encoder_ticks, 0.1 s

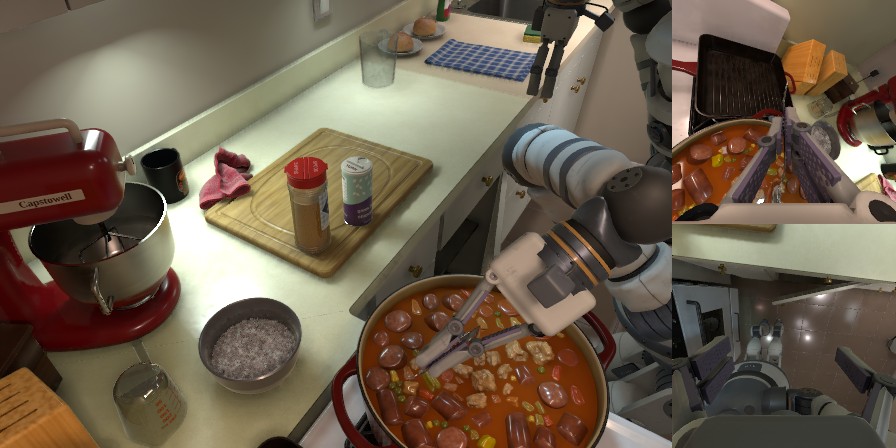R joints 168 28 79 80 -39 -115 59, 310 -139 248, 0 0 -100, 0 -100 0, 120. L joints 145 -5 -126 107 -88 91 -30, 267 571 265, 55 58 -60, 83 -28 48, 2. Torso joints 398. Camera 194 865 687, 40 -65 -64, -87 -49 -5
3965,2362,2951,2958,1602,735,2723,120,3697,1995,613,3265,1047,3081,1707,2,398

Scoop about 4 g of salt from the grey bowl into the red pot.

3965,2361,2952,2957,1602,735,2723,120,3631,1956,579,3229,989,3039,1701,0,398
